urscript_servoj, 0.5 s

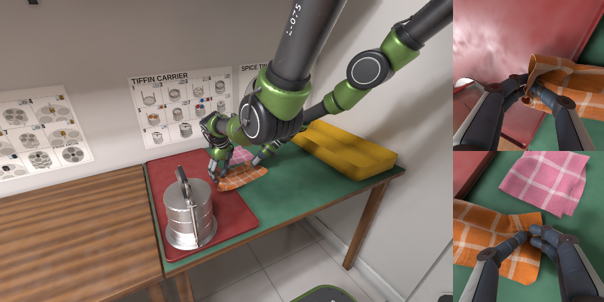R joints -18 31 20 63 -52 20, 595 42 22, 48 27 -84, 54 -84 4, 4, tips 0 -11 145, 12 10 146, -12 10 146. L joints 3 17 57 23 -72 91, 542 244 45, -7 30 -95, 18 -93 -31, 0, tips 0 7 146, 12 -4 146, -12 -5 147. Torso joints 797. Base. Camera -114 466 570, 80 -33 -50, -40 -92 -4
servoj([-0.3109, 0.5430, 0.3431, 1.0973, -0.9124, 0.3551]) # right
rq_move(247) # right
set_thumb([0.000, -0.011, 0.145]) # right
set_index([0.012, 0.010, 0.146]) # right
set_middle([-0.012, 0.010, 0.146]) # right
servoj([0.0475, 0.2935, 0.9944, 0.4025, -1.2615, 1.5957]) # left
rq_move(255) # left
set_thumb([0.000, 0.007, 0.146]) # left
set_index([0.012, -0.004, 0.146]) # left
set_middle([-0.012, -0.005, 0.147]) # left
set_torso([0.797])
set_base([0.000, 0.000, 0.0000])

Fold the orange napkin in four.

servoj([-0.3103, 0.5519, 0.3206, 1.1091, -0.9076, 0.3381]) # right
rq_move(242) # right
set_thumb([0.000, -0.011, 0.146]) # right
set_index([0.012, 0.010, 0.147]) # right
set_middle([-0.012, 0.015, 0.149]) # right
servoj([0.0598, 0.2988, 0.9880, 0.3979, -1.2617, 1.5986]) # left
set_thumb([0.000, -0.017, 0.133]) # left
set_index([0.012, 0.012, 0.138]) # left
set_middle([-0.012, 0.013, 0.138]) # left
